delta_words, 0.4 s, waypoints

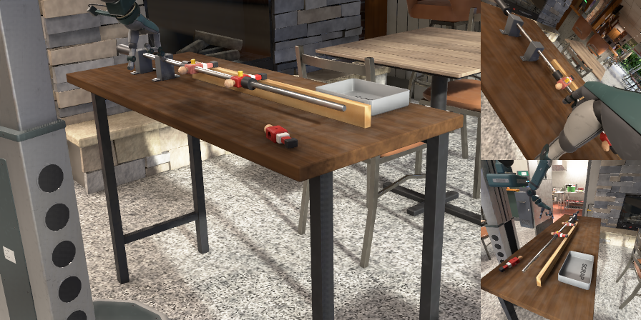R -268 326 1699, 0 100 0, 64 0 76, 72, tips 15 -12 123, 16 105 124, 6 44 74. Base. Camera 442, -2 34 94, 100 6 0

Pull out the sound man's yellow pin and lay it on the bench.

R right 12 up 4 near 1 tipaway 0 close 4t500505501i499495501m500500500 B501500500
